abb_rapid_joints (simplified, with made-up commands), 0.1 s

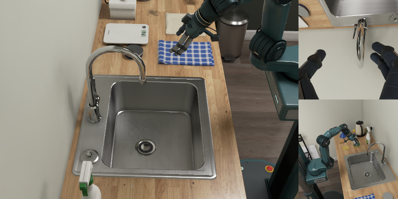R joints 2 -35 -3 97 -30 69 -43, 527 75 1297, 51 -24 -83, 18 97 -17, 70, tips 0 -42 122, 10 42 123, -10 42 123. Torso joints 813. Camera 608 1094 2031, 0 -71 -70, -100 -2 2
MoveAbsJ [2.4,-34.7,-3.3,97.4,-30.3,68.9,-43.3], v10, fine, tool0;
g_MoveTo 69.7;
Set_thumb [0.0,-42.5,122.1];
Set_index [9.7,41.6,122.7];
Set_middle [-9.7,41.6,123.2];
Set_torso [813.5];

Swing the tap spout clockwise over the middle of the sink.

Stop;
